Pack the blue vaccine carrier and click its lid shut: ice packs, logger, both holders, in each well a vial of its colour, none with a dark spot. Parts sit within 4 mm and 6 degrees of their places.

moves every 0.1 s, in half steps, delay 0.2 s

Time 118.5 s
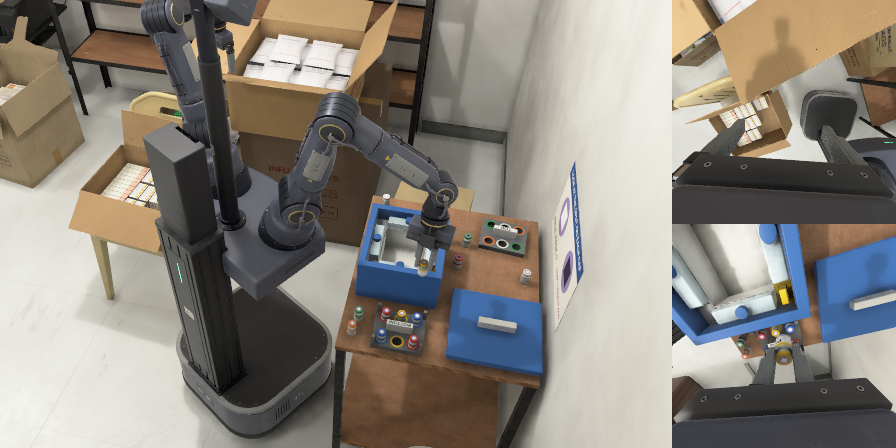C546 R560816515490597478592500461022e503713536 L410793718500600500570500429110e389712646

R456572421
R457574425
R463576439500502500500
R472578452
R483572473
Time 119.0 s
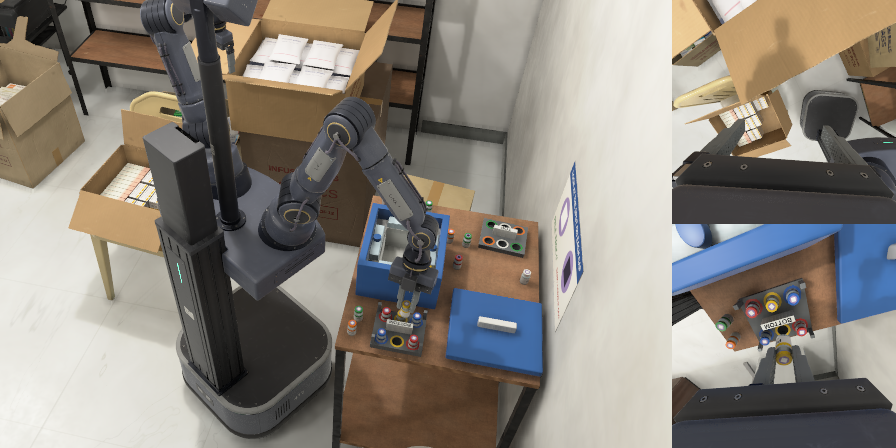C546 R548833494490597478591500459022e510716536 L410793718500600500570500429110e389712646

R493560490
R499540499
R500524500
R499510501
R499504501
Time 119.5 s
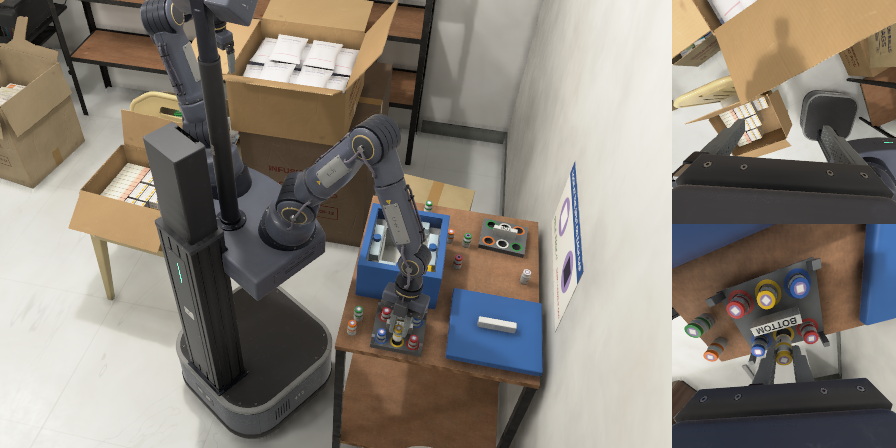C546 R546848489490597478591500458022e524724532 L410793717500600500570500429110e389712646

hold
hold
hold
R499502499499502501500
R501506499e504504496
R501510499499500501500
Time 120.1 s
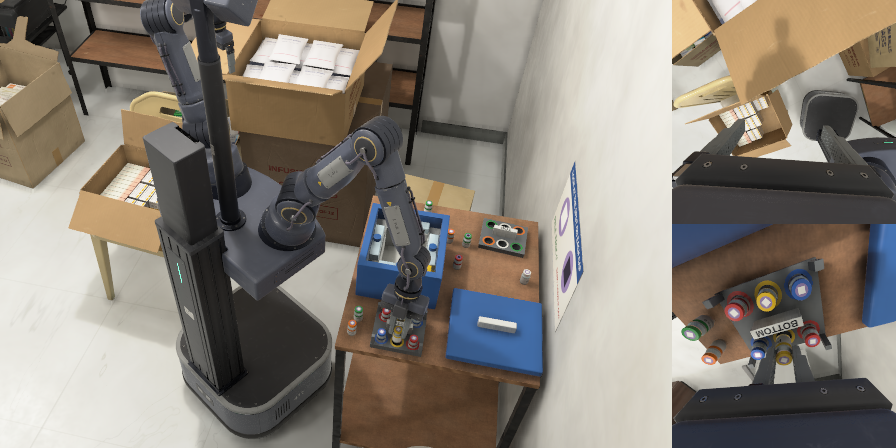C546 R545850490490597478591500458022e526725532 L410793717500600500570500429110e389712646

R500510500
R499510499
R499510499
R499510499
R500510500
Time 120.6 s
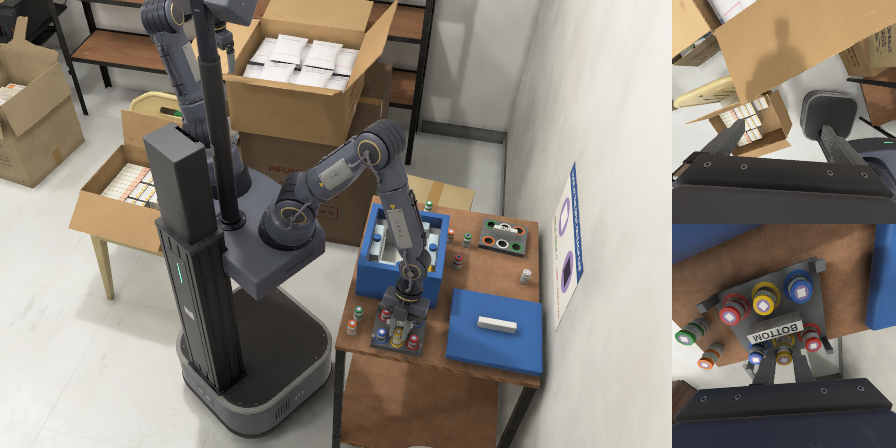C546 R546852489489597477591501458022e528727531 L410793717500600500570500429110e389712646

R500510500
R499512501
R497510500500500500510
R499504499500500500507
R500500500
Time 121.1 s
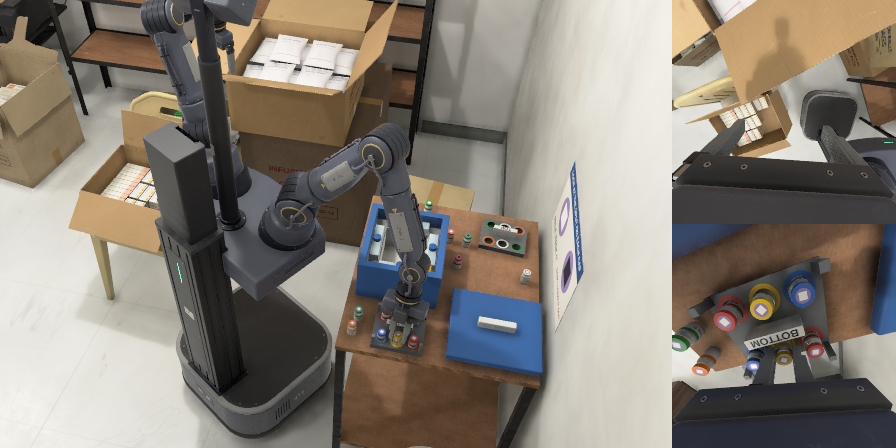C546 R546856490489597477591501458022e530729531 L410793717500600500570500429110e389712646

hold
R499498501
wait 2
R499498499
R499494499
R499476499
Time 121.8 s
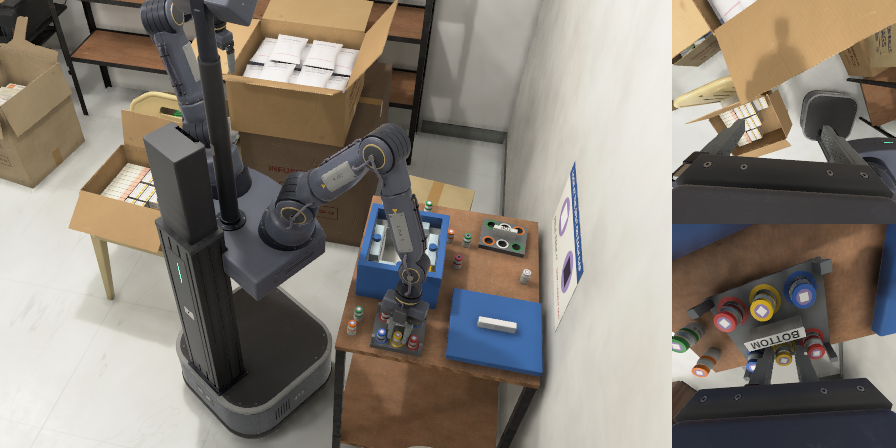C546 R546856490489597477591501458029e530729531 L410793717500600500570500429110e389712646

R499456501
R497440503501506499500
R497438503503516500492
R500454506504526499500
R500472508506534497500
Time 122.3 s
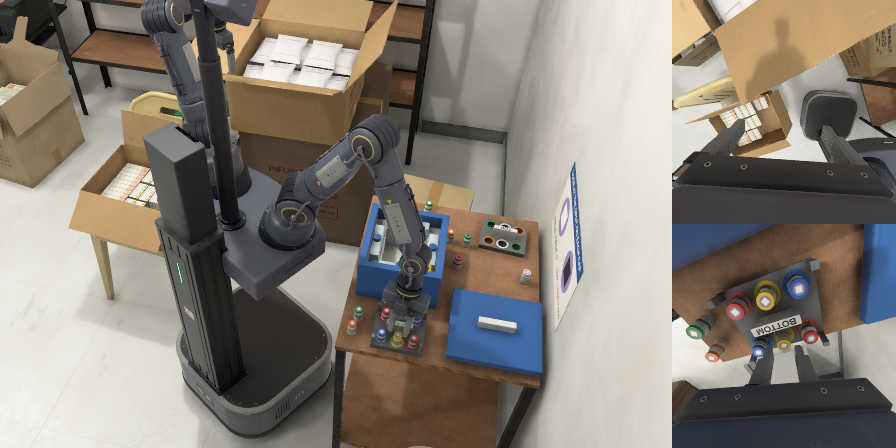C546 R546846490489597478589500455029e524724532 L410793718500600500570500429110e389712646

R501484510506538495500
R500490508506538495500
R500492508506540495500
R500492508506538495500
R501494510506538495500
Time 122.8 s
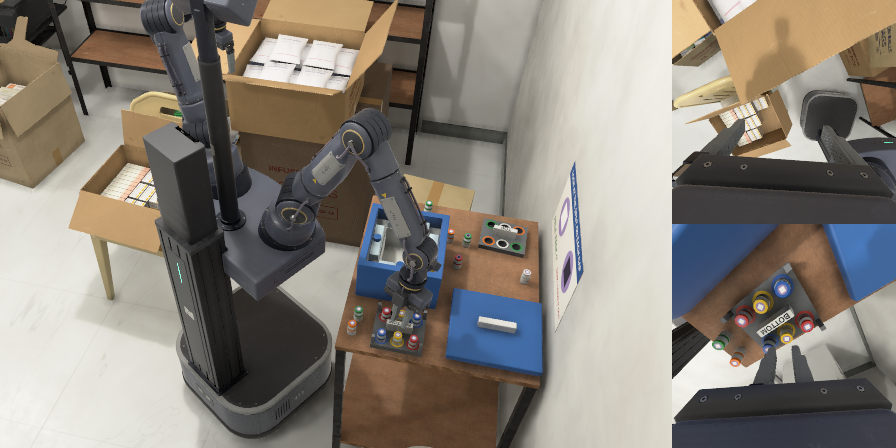C546 R546840492486598487571500430021e519721533 L410793717500600500570500429110e389712646

R501496510503538494500
R501496510503538494500
R501496510504538493500
R501496507504538493500
R501496507502538493500
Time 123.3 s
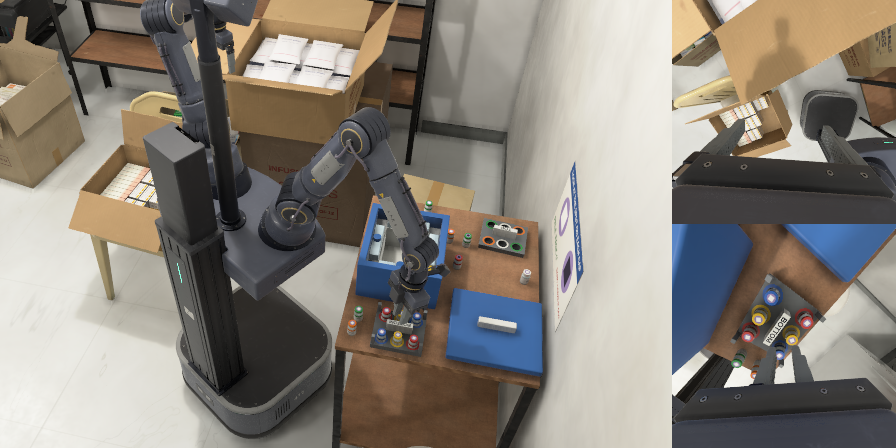C546 R546839495488599494546500411021e518720533 L410793717500600500570500429110e389712646

R503498509502538493500
R503498509502538493500
R501500507502538493500
R501502507500536492500
R501506507499534493500
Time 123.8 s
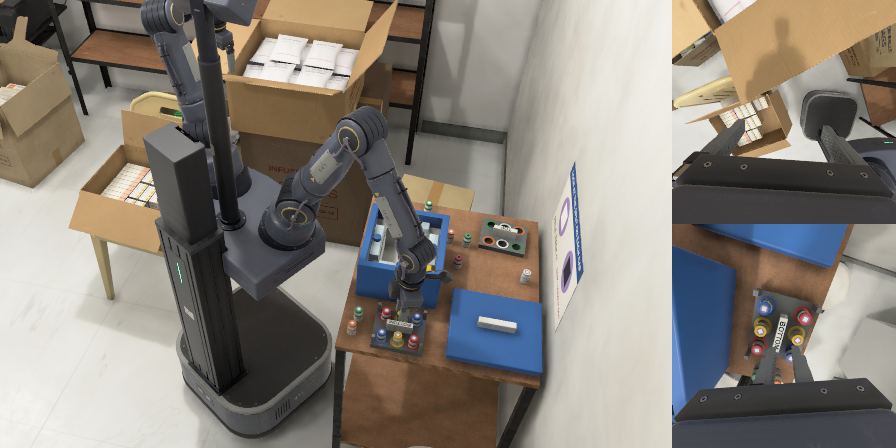C546 R547838497494600500509500400021e517720533 L410793717500600500570500429110e389712646

R503508506500534494500
R503516506500528494500
R501522504499518496500
R500522503499510499500
R499518499
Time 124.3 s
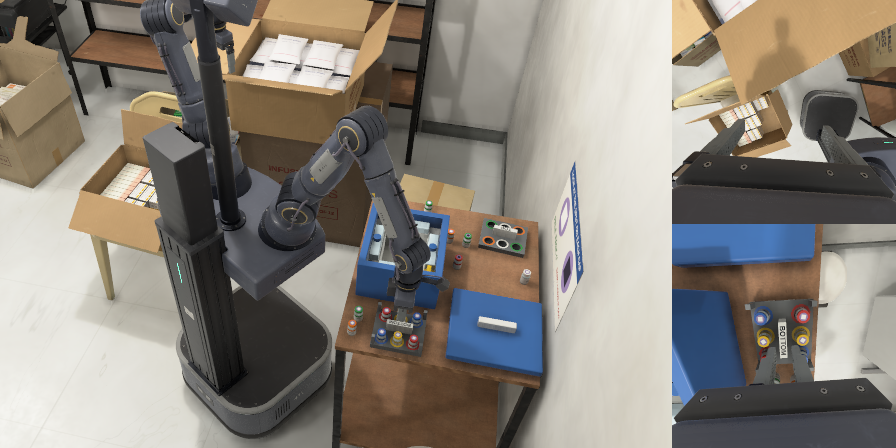C546 R548841499500600500481500402021e517720534 L410793717500600500570500429110e389712646

R499512499
hold
hold
hold
R499512499
R499526499501498499500
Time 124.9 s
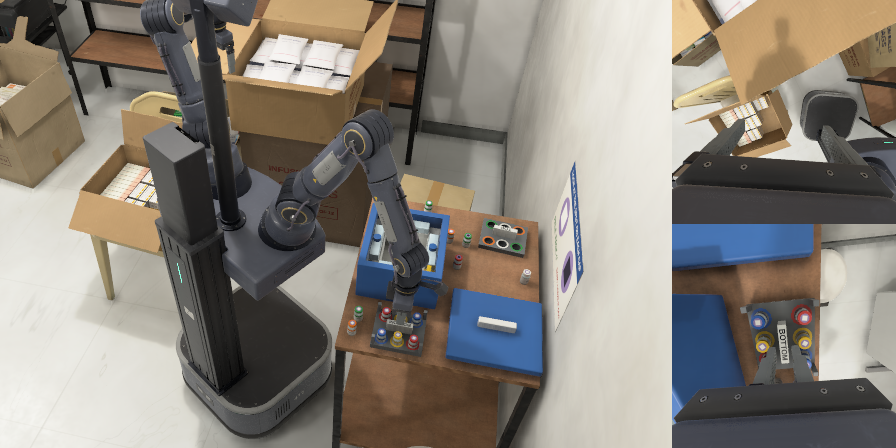C546 R548845499500600500478500402021e520721533 L410793717500600500570500429110e389712646

R499534501
R499536501
R499532501
R499526499
R499514499
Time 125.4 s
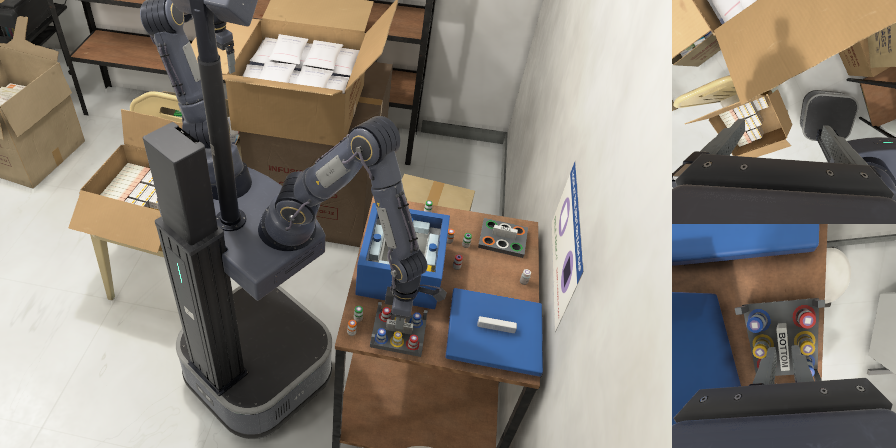C546 R548850499500600501479501402021e525725531 L410793717500600500570500429110e389712646

hold
hold
R500498500500500500486
hold
hold
hold
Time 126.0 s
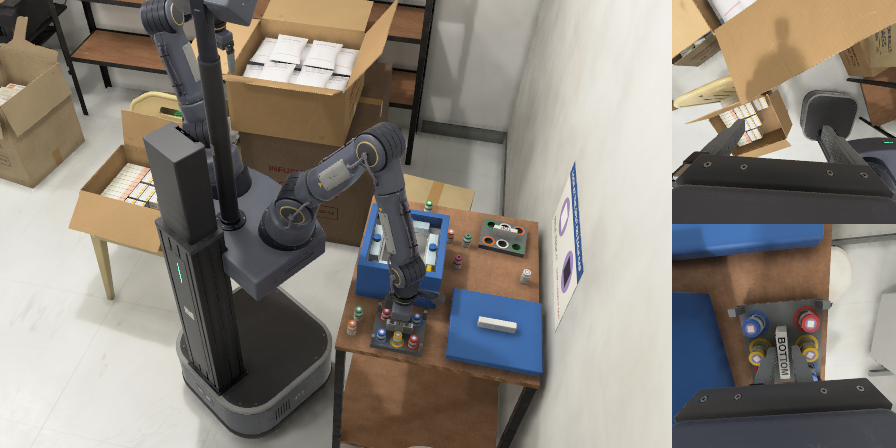C546 R548855499500600501479501402021e527727529 L410793717500600500570500429110e389712646

hold
hold
R497476500
R499450501
R501420501500498500500
R501400504500496500500
